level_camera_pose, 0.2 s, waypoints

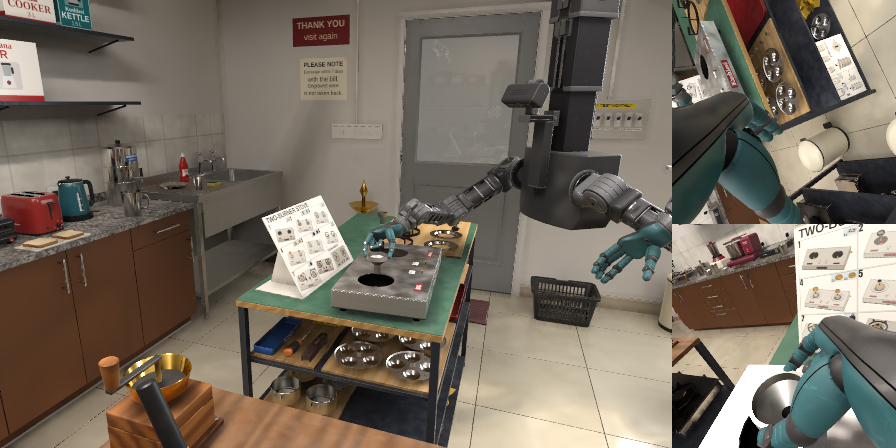R 134 479 1402, -21 62 -75, -96 0 27, 42, tips 15 7 125, 14 84 125, 7 45 62, -10 43 56. L 665 391 980, -62 64 -45, 25 -38 -89, 96, tips 15 12 123, 21 -106 124, 4 -106 125, -13 -107 122. Base. Camera 1496, 0 26 97, 100 0 0
R533620600479562425404500527042t500500500i500500500m500500500r500500500 L666598495438564455525462411096t500500500i500500500m500500500r500500500 B500500500

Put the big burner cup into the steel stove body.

R532623595479562425404500528027t501520499i502481498
